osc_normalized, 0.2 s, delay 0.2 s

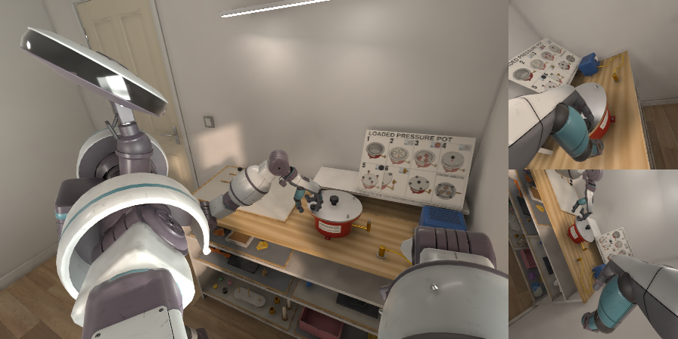R 546 -453 1137, 37 -27 -89, 58 81 -1, 34, tips 21 21 153, 21 96 155, 9 54 93. L 651 83 970, -1 0 -100, -89 46 1, 26, tips 22 -28 153, 22 -94 155, 9 -54 93. Base. Camera 76 -598 1640, 39 79 -46, 87 -49 -10

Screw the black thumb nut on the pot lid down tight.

[0.000, 0.000, 0.000, 0.000, 0.000, 0.000, 0.42, 0.000, 0.000, 0.000, 0.000, 0.000, 0.000, 0.000, 0.000, 0.000, 0.013, 0.071, -0.002, 0.000, 0.000, 0.000, 0.64, 0.000, 0.000, 0.000, -0.003, -0.030, 0.003, 0.000, 0.000, 0.000, 0.000, 0.000, 0.000]
